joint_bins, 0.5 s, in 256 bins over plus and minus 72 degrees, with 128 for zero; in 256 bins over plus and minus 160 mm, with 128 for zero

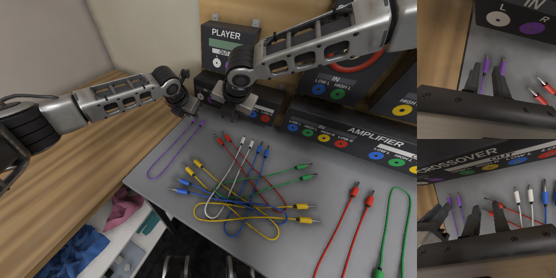R joints 112 18 -124 98 86 -55 108, 511 -65 901, 37 1 -93, -42 -89 -18, 23. L joints 71 24 -81 78 61 -63 26, 588 61 841, 41 -23 -88, -50 -87 0, 23. Torso joints 373. Base. Head 0 49. Camera 118 0 1243, 66 0 -75, 0 -100 0

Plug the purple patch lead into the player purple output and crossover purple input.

128 128 128 128 128 128 128 54 124 125 127 121 125 134 126 53 128 128 128 128 128 128
